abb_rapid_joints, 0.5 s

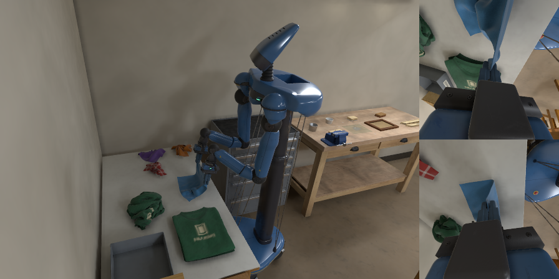R joints -3 -12 129 2 -103 93, 394 -192 138, 24 5 -97, -97 0 -24, 6. L joints -37 -2 119 -19 -111 -61, 395 65 137, 24 20 -95, -97 2 -24, 5. Torso joints 758. Base. Camera 752 1410 1206, -23 -85 -48, -97 25 3
T_ROB_R: MoveAbsJ [-2.7,-11.9,129.5,2.3,-103.3,93.2], vmax, fine, tool0;
T_ROB_R: g_MoveTo 6.0;
T_ROB_L: MoveAbsJ [-36.8,-1.9,118.7,-19.2,-111.2,-60.9], vmax, fine, tool0;
T_ROB_L: g_MoveTo 5.5;
Set_torso [758.5];
Set_base [0.0,0.0,0.0];

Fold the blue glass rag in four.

T_ROB_R: MoveAbsJ [-3.3,-20.1,135.1,2.1,-103.2,94.1], vmax, fine, tool0;
T_ROB_R: g_MoveTo 4.2;
T_ROB_L: MoveAbsJ [-42.1,-8.3,124.8,-17.7,-113.5,-55.4], vmax, fine, tool0;
T_ROB_L: g_MoveTo 0.0;
